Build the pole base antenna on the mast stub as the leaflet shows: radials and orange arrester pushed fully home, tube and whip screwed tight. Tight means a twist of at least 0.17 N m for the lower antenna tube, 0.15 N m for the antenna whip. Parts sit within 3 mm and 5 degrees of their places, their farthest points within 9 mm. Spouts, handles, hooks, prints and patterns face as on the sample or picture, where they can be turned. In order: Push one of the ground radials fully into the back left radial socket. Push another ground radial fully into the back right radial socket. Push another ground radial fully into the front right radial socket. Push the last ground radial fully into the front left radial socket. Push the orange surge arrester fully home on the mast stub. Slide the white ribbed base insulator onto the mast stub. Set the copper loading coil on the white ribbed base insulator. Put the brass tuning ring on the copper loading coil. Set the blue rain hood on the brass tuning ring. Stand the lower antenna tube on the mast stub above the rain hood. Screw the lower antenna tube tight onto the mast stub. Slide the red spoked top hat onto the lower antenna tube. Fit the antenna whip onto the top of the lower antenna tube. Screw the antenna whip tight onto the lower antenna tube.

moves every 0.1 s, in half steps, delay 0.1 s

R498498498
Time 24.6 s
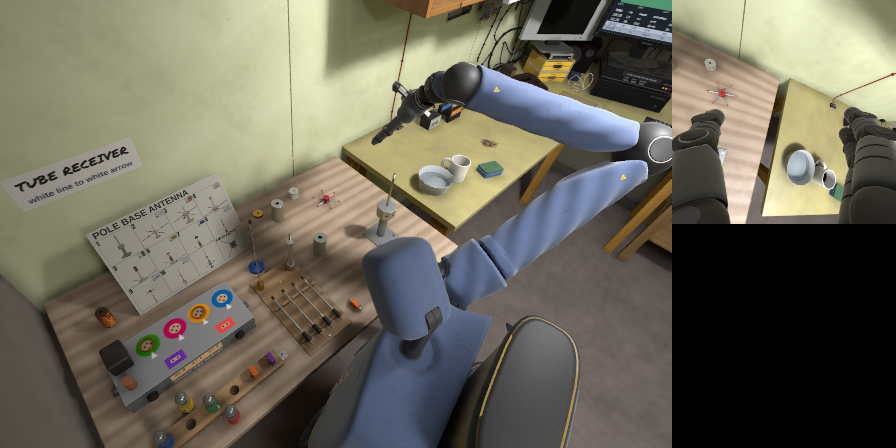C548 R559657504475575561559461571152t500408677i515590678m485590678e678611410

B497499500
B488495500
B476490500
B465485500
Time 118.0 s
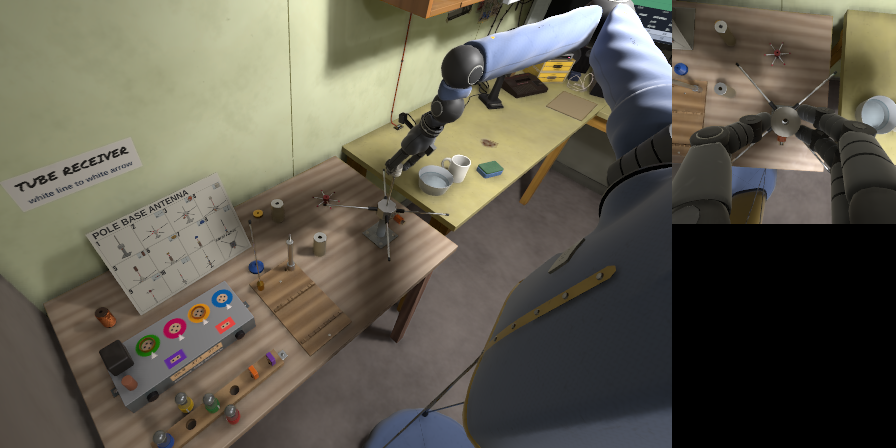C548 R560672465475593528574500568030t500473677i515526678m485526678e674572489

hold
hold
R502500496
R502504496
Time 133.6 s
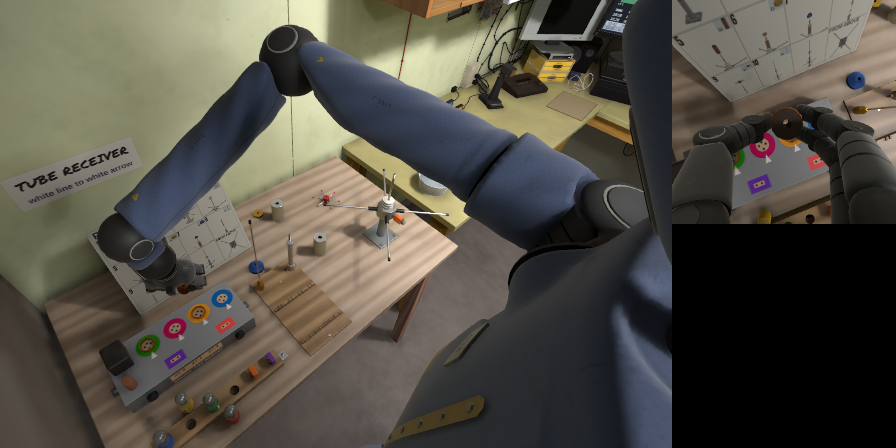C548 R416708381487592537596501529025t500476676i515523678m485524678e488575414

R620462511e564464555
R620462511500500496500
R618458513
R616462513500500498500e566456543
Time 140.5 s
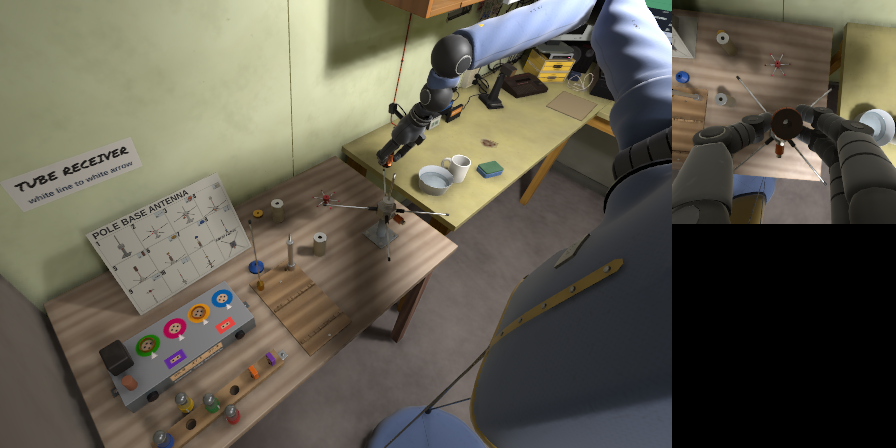C548 R553669473474593527572500569025t500476676i515523678m485524678e669560492

R518496474502498502500
R524496468
R526498466502500502500
R520502472
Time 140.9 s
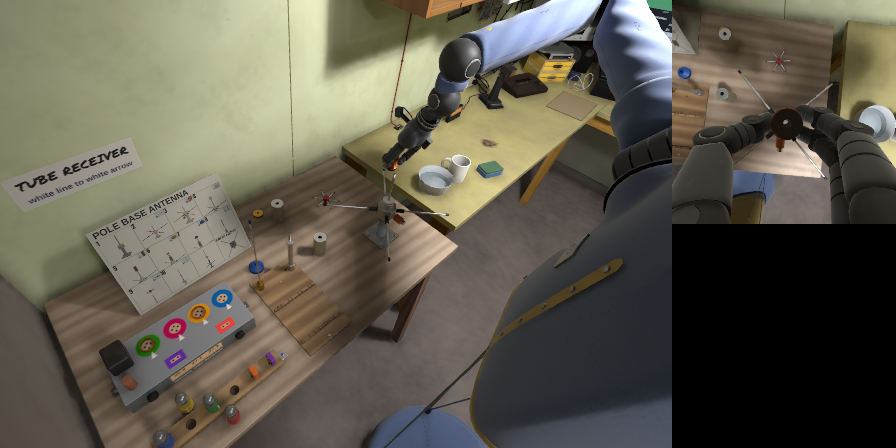C548 R557669469473592528572500570025t500476676i515523678m485524678e671561492

R512506480500500502500
hold
hold
hold
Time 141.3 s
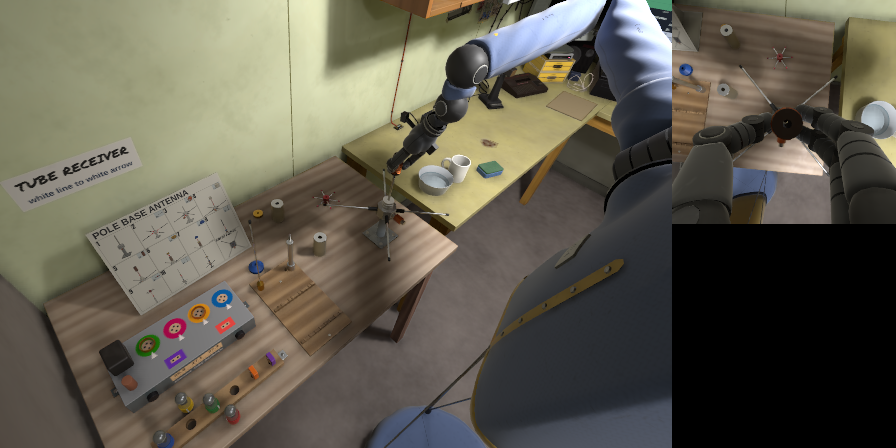C548 R560670465472592528572501570025t500476676i515523678m485524678e673563491

R500498496
hold
R500500496
R500504496
R502506496
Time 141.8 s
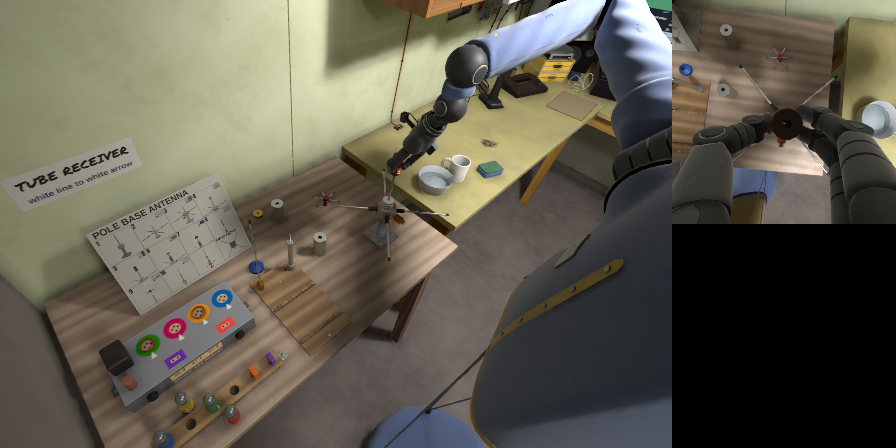C548 R560671465472592528572501570025t500476676i515523678m485524678e673563491

R502504496
R500504496
R500504496
hold
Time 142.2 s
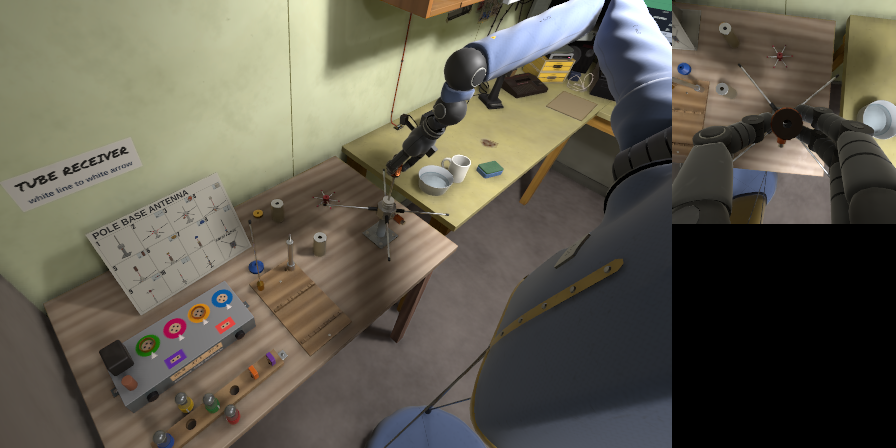C548 R560672465472592528572501570025t500476676i515523677m485524678e673564492

hold
hold
R500512496e506504498
R500530496
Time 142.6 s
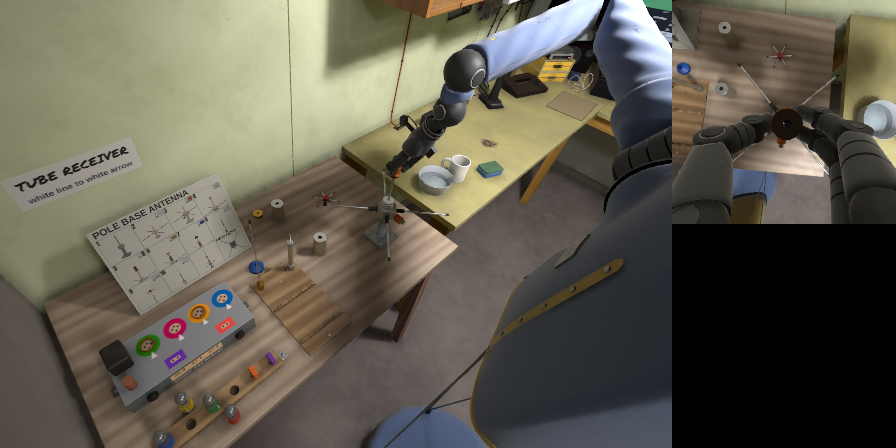C548 R560673465472592528572501570025t500476676i515523677m485524678e673564492

R500546496
R502558496
R502564496
R502562496
